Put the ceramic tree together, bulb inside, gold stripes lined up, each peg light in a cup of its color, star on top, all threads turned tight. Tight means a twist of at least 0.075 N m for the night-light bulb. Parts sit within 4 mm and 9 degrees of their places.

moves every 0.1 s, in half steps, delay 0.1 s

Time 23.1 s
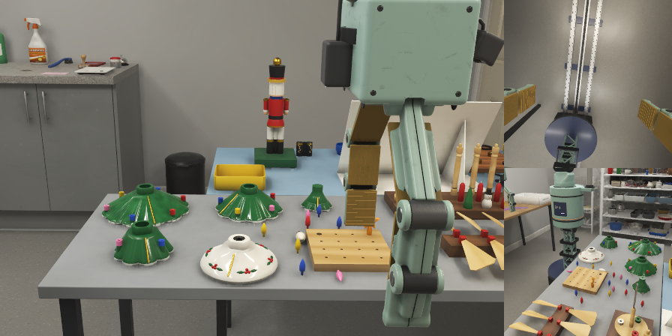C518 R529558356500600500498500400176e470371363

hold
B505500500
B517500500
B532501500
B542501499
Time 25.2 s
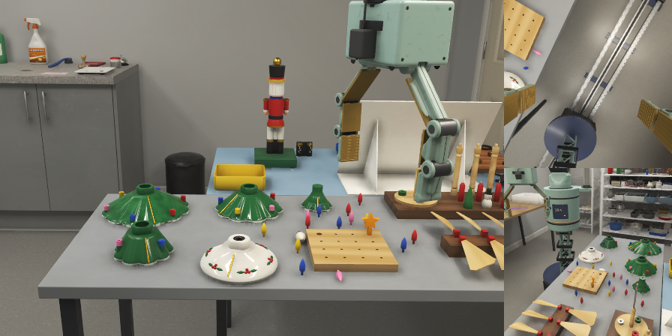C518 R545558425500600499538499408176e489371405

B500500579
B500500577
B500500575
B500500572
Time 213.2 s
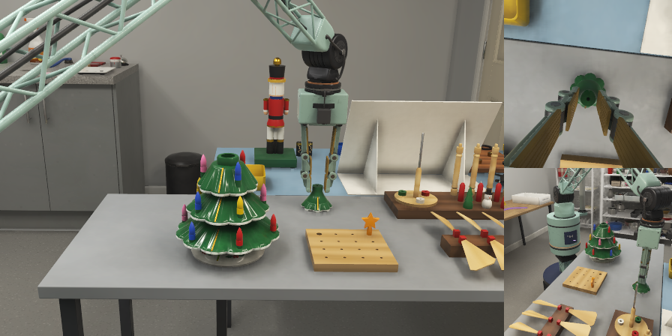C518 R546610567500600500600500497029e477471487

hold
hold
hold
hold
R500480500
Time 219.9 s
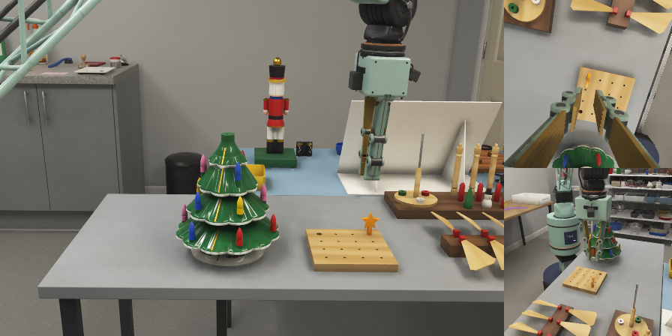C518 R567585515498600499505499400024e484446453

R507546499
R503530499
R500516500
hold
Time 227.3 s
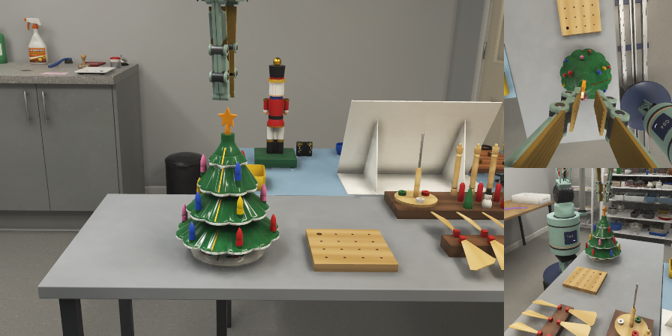C518 R486536498500600500475500403026e418399419

R445486437
R451494444
R461498457
R471498465
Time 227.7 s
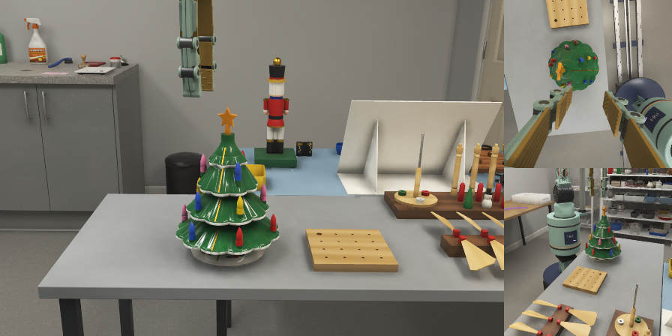C518 R475533485501600501475501403060e407395406

R481498477
R488498487
R493500495
hold
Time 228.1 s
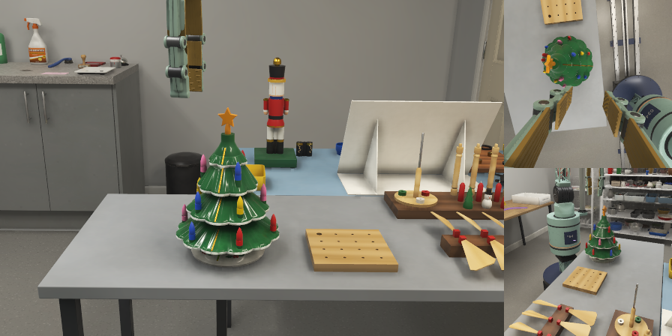C518 R471532481500600500475500403060e403394401

hold
R500500500500500500500
hold
hold
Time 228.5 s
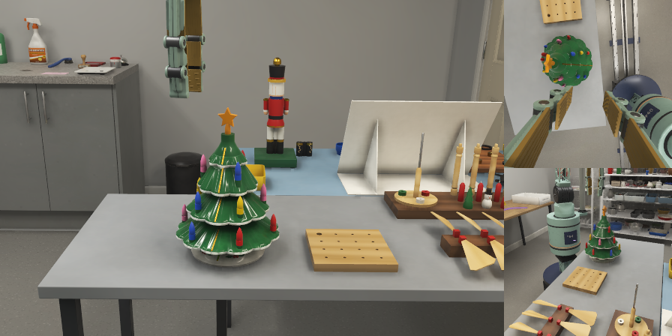C518 R471532481500600500475500403060e403394401

hold
hold
hold
hold
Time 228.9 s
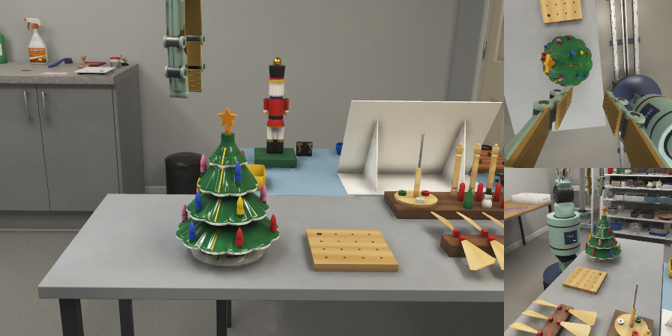C518 R471532481500600500475500403060e403394401

hold
hold
hold
hold
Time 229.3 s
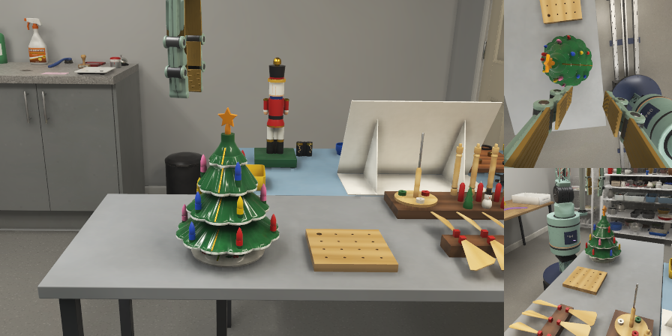C518 R471532481500600500475500403060e403394401

done
